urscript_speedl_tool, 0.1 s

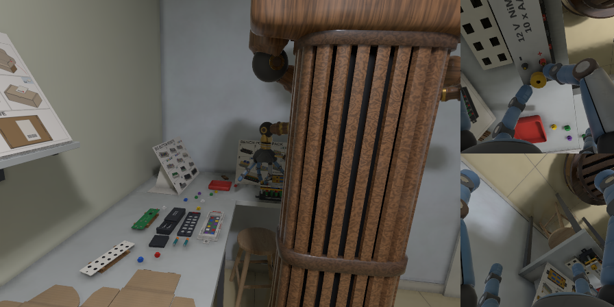R 751 266 1224, 0 100 0, -100 0 9, 195, tips 0 -110 179, 109 0 179, 0 109 179, -109 0 179. L 202 447 1316, 0 100 0, 39 0 -92, 31, tips 0 25 179, 146 0 158, 0 -25 179, -145 0 158. Base. Camera 553, 1 23 97, 100 -4 0

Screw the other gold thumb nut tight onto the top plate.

speedl(in_tool([0.000, 0.000, 0.000, 0.00, 0.00, 0.00]), a=5) # right
rq_move(0) # right
set_thumb([0.000, 0.000, 0.000]) # right
set_index([0.000, 0.000, 0.000]) # right
set_middle([0.000, 0.000, 0.000]) # right
set_ring([0.000, 0.000, 0.000]) # right
speedl(in_tool([-0.001, 0.000, 0.009, 0.00, 0.00, 0.00]), a=5) # left
rq_move(215) # left
set_thumb([0.000, 0.000, 0.000]) # left
set_index([0.000, 0.000, 0.000]) # left
set_middle([0.000, 0.000, 0.000]) # left
set_ring([0.000, 0.000, 0.000]) # left
set_base([0.000, 0.000, 0.00])
